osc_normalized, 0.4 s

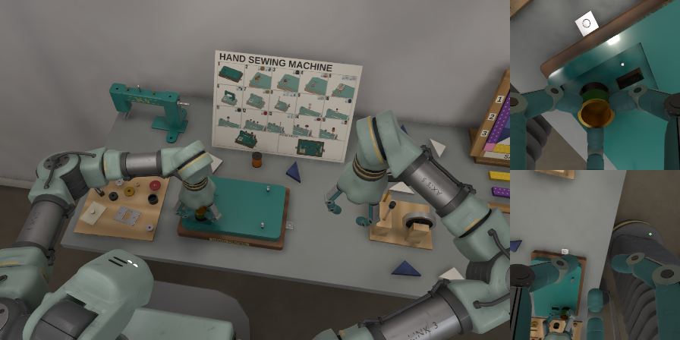R 411 -329 290, 0 0 -100, -94 34 0, 41, tips 0 -29 147, 25 15 146, -25 15 146. L 468 30 69, -1 1 -100, 100 1 0, 30, tips 0 24 132, 20 -11 132, -20 -11 132. Base. Camera -35 -185 1047, 56 8 -83, 15 -99 1

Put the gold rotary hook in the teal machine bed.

[0.000, 0.000, 0.000, 0.000, 0.000, 0.000, 0.41, 0.000, 0.000, 0.000, 0.000, 0.000, 0.000, 0.000, 0.000, 0.000, 0.000, 0.005, -0.073, 0.000, 0.000, 0.000, 0.78, 0.000, 0.000, 0.000, 0.000, 0.000, 0.000, 0.000, 0.000, 0.000, 0.000, 0.000, 0.000]
